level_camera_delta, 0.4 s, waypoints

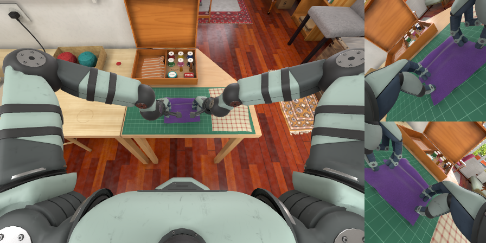R 63 583 360, -20 98 -4, -15 1 99, 21, tips 12 23 105, 20 56 105, 6 56 105, -8 34 55. L -65 584 353, 16 99 -1, 3 -2 -100, 21, tips 12 -23 105, 20 -56 105, 5 -56 105, -9 -34 56. Base. Head 0 62. Camera 1366, 0 89 47, 100 0 0

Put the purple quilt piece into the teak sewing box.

R503496577509517501525t500488500i500513500m500512500r500500500 L492498582509503500525t500512500i500488500m500487500r500500500 B500500500
